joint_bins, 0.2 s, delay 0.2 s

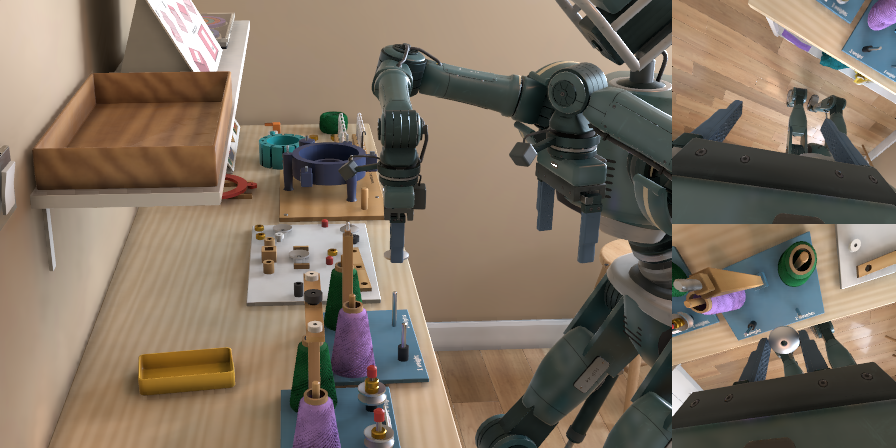R joints 104 19 -99 96 -77 84 -88, 439 -31 170, 1 0 -100, -30 -95 0, 41. L joints 127 71 -93 125 -61 109 -122, 307 286 301, 0 0 -100, 0 -100 0, 110. Torso joints 338. Base. Camera 962 1451 830, -25 -90 -36, -96 27 0

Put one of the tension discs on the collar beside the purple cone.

118 107 125 105 122 123 119 77 128 128 128 128 128 128 128 255 128 128 128 128
